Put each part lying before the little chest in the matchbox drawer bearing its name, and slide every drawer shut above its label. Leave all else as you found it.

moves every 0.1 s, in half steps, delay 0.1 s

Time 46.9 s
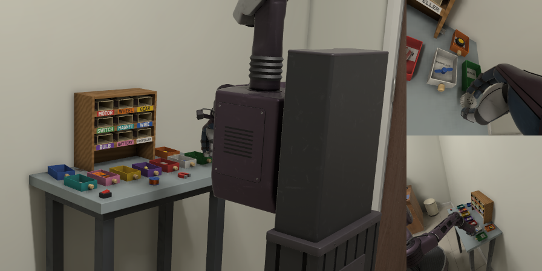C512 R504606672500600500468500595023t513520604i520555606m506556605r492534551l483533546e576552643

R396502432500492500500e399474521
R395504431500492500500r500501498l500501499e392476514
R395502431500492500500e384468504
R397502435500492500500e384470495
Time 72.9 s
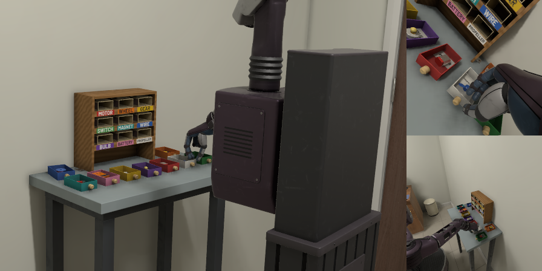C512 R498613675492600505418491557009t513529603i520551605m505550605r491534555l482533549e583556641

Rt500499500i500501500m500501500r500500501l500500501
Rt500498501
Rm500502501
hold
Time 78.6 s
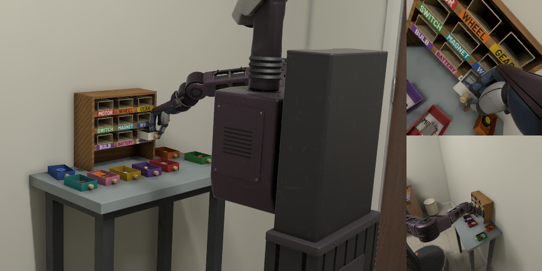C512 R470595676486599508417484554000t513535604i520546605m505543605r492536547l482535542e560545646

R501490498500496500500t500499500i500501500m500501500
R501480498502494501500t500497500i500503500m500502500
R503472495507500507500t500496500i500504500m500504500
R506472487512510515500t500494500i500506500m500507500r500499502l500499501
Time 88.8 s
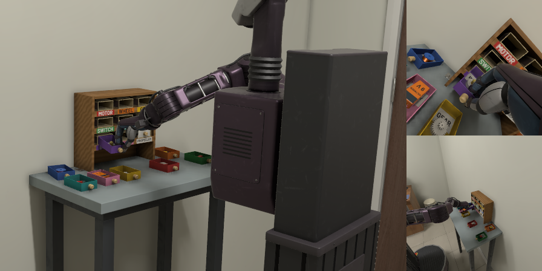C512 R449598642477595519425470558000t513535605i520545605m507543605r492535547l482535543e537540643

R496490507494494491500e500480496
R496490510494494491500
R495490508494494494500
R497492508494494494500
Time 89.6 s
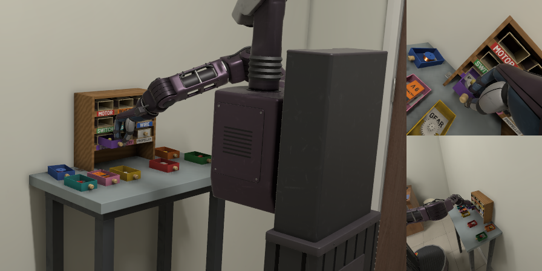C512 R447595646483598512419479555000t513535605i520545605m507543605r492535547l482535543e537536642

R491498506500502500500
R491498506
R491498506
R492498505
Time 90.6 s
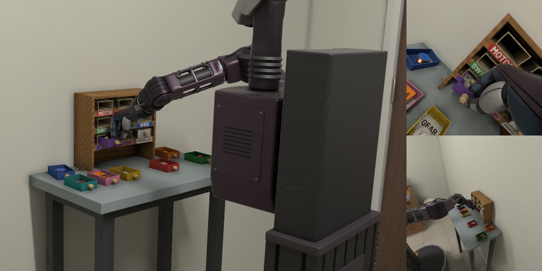C512 R445595649483598512420479556000t513535605i520545605m506543606r492535547l482535543e535536642

R502490497500494500500t500498500i500502500m500502500r500499500
R502482497502492501500t500497499i500504499m501504499r500499500
R503474492506498506500t500493499i500507499m501509499r500499501l500500501
R504474486510506514500i500507500m500508499r500500503l500499503
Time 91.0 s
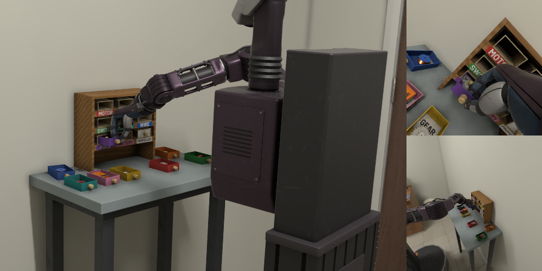C512 R445591648480597513419476554009t513529604i520551605m507550605r492534548l482534544e537536642

R512482474514514519500i500502500m499504500l500499502e512500503
R520492465515518521500t500499500r500500505l501498503
R525506457518522521500m499499500l501498503
R524520458518520521500r500500504
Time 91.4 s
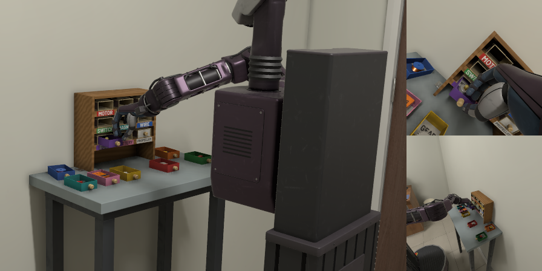C512 R449590642470591527431459560012t513527604i520552605m506552605r492534553l482532548e538537643

R515532469518512521500r500500502
R503538488516506520500l500500501
R487530509510502514500r500500501
R472516525507500507500l500501501e484514499
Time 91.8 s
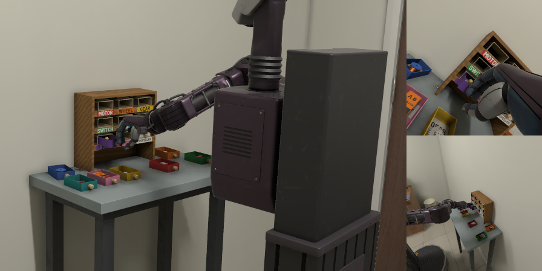C512 R448596642461585536439447558012t513527604i520551605m506551605r492534555l482532549e535545644

R458504537e482500495
R450498542e480498494
R460498534
R477496518
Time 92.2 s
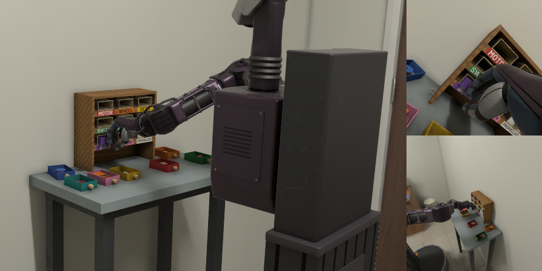C512 R441597649460584537439446557012t513527604i520551605m506551605r492534556l482533550e530546643

R491498506
R497498501i499501501
Rm500502501
hold
Rm500503502
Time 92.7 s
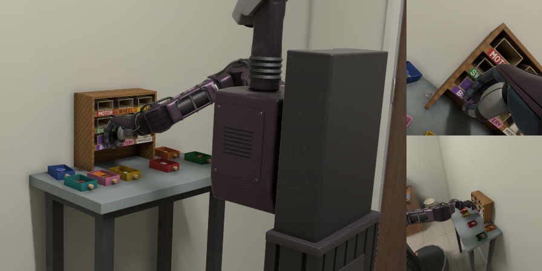C512 R440596650460584537439445557010t513527604i520550605m505550604r492534556l482533550e530546643

R507500488498500499500i500503501
R521504466497500498500m500504502
R514514445491502492500m500502500
R485530431483506482500i500499499m500499499e446492480
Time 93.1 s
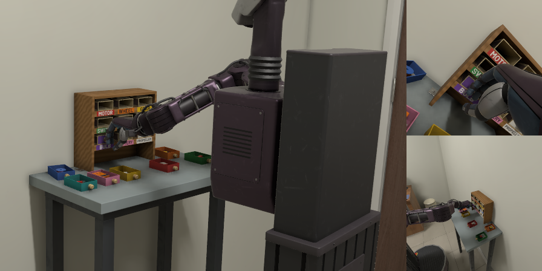C512 R442598644462586535438448559013t513527604i520553606m505553606r492534556l482533550e530546643

R450538430477506476500e415492465
R431538437474506474500e407494456
R422528451472508473500e412500452
R415518463473508471500
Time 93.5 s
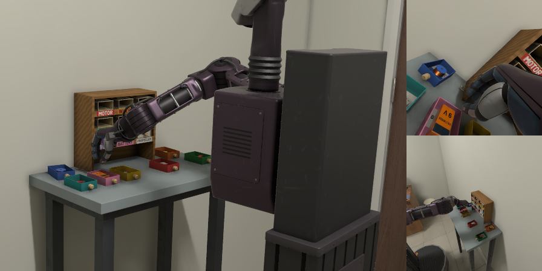C512 R429606631482597519434474570012t513527604i519551605m505552605r492534556l482533550e513545635

R414508471476506475500
R425502481480504480500
R448498488486504489500
R475498494
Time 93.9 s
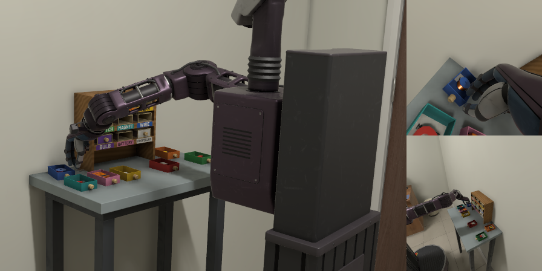C512 R416607628494600507434491575012t513527604i519551605m505552605r492534556l482533550e499548625

R495498497500500500500
hold
hold
R502516501
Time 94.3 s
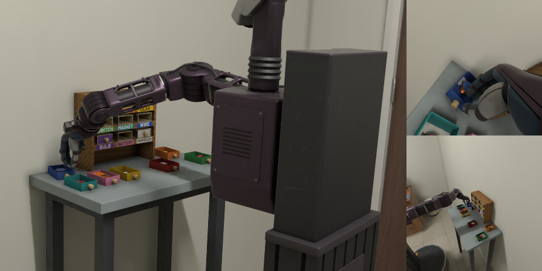C512 R416607628494600507434491575012t513527604i519551605m505552605r492534556l482533550e498548624

R502532501
R502540501
R501534498500498500500
R502520497
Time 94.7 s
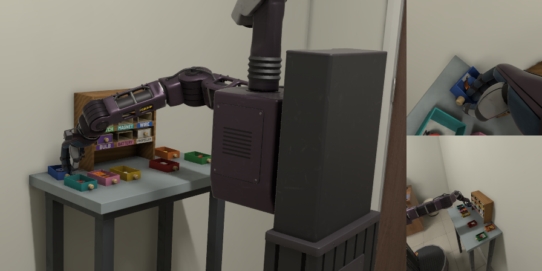C512 R416614628494600507433491574012t513527604i519551605m505552605r492534556l482533550e498552624

Re497498498
hold
hold
hold
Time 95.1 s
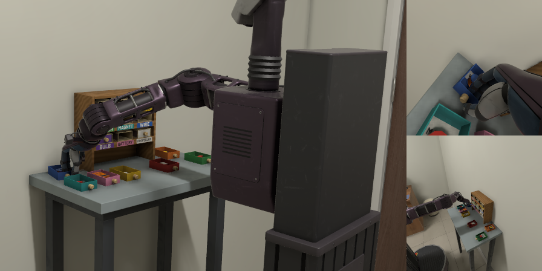C512 R416615628494600507433491574012t513527604i519551605m505552605r492534556l482533550e498552624

R501500498t499504500i500497500m500495500
hold
Rt500504500i500496500m500495500
Rt500504500i500496500m500495500
Rt500504500i500496500m500495500
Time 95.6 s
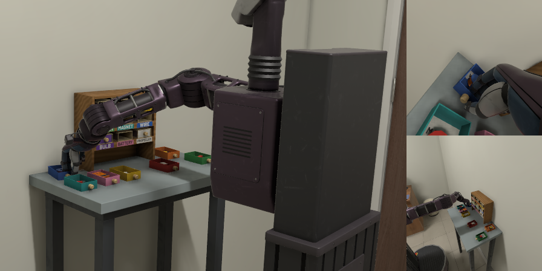C512 R416615628494600507433491574002t513531604i520547605m505546605r492534556l482533550e498552624

R499496497t500504500i500496500
R499476497t500501500
R502454497t501505498i500498499m500497498r500500499
R523436491502500504500t501511496i499496498m499495497r500500497l500501498
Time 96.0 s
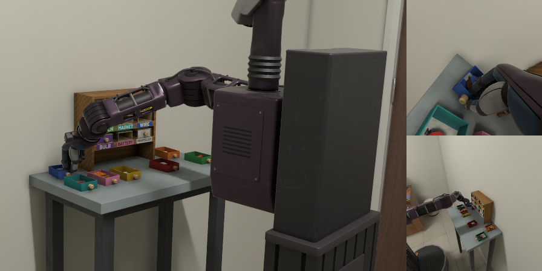C512 R416609628494600507433491574000t513533604i520545605m506543605r492534555l482533549e498550625

R546436484504502505500t502516494i498494497m499493496l501500498
R575456474507502507500t502514494l501500498e552452533
R597480469511502509500i499493497m499492496r500500498l501500498e558450532
R612492476512502510500r500500498e563452531
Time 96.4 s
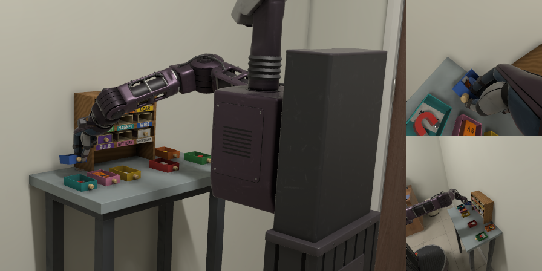C512 R432602624488598513435483574000t513534604i520545605m505543605r492534552l483533547e508540630

R615492490511502512500t501513495r500500498l500500498e568450527
R611486516510502511500e577454528
R603480539511502509500r500500498l500500498e589464531
R592474561512502510500e604484538
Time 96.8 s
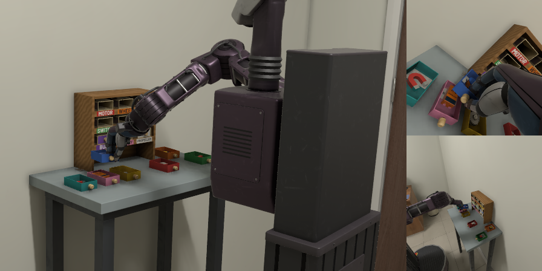C512 R452598628480596520437472573000t512534604i520545605m504542605r492534550l482533545e523532636

R584472572512502510500e618508542
R579472576511502509500r500501498l500501499e624518536
R577472577511502509500e626520525
R575470576512500510500e633534518
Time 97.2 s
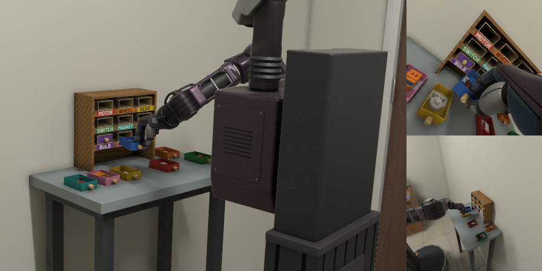C512 R466594642474593527440463571000t512534604i520545605m504542605r492535548l482534543e547534643

R575470576511500512500e636560510
R566472582511502512500i498493497r499501499l500501499e633576504
R552476583511502512500e601570493
R514484571509502508500e545542496
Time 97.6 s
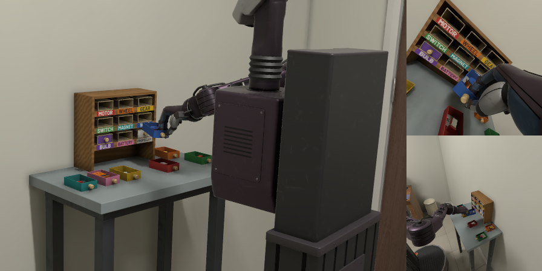C512 R479588659467588534444453568000t512534604i520545605m504542605r491535547l482535543e571546644

R481492549507502504500
R472498525
hold
hold
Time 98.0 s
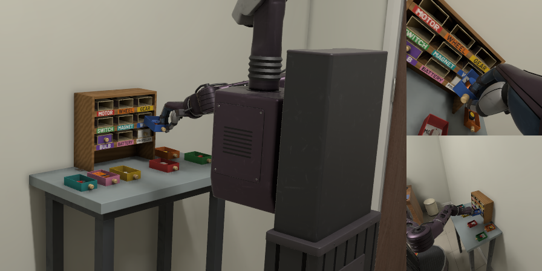C512 R476587666466587536445450567000t512534604i520545605m504542605r491536547l482535542e570548644

R501498498
hold
R497498498505496503500
R494498498516488508500
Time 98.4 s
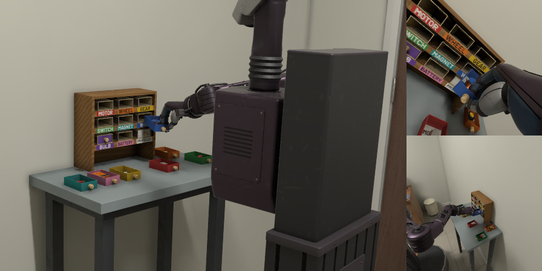C512 R476587666465586537445449566000t512534604i520545605m504542605r491536547l482535542e571548644

R494498501519486507500
R493498503
R492498505
R493500500500496500500
